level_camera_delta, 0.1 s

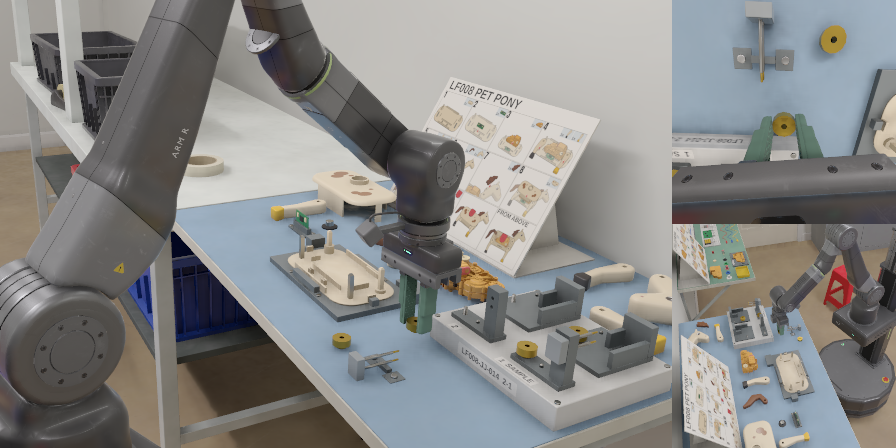R 127 497 949, 0 100 0, -58 0 81, 25. Base. Camera 545, 1 36 93, 100 -3 0

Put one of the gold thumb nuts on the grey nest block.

R500496500500500500491 B500500500
